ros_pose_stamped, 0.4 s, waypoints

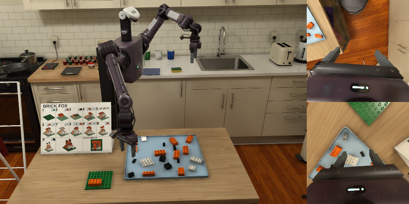R 304 -633 117, 0 0 -100, -93 37 0, 70. L 499 118 415, 0 0 -100, 0 100 0, 110. Base. Camera 813 -1708 993, -29 85 -44, 95 31 -2
right_pose: {position: {x: 0.3041, y: -0.6333, z: 0.1168}, orientation: {x: 0.560, y: -0.829, z: 0.000, w: 0.001}}
right_gripper: {position: 0.0705}
left_pose: {position: {x: 0.4987, y: 0.1177, z: 0.4151}, orientation: {x: 0.000, y: -1.000, z: -0.001, w: 0.001}}
left_gripper: {position: 0.1100}
base: {forward: 0.0000, left: 0.0000, turn_left: 0.000}

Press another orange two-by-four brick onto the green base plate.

right_pose: {position: {x: 0.3733, y: -0.5397, z: 0.1395}, orientation: {x: 0.727, y: -0.687, z: 0.001, w: 0.000}}
left_pose: {position: {x: 0.4988, y: 0.1177, z: 0.4148}, orientation: {x: 0.000, y: -1.000, z: -0.001, w: 0.002}}
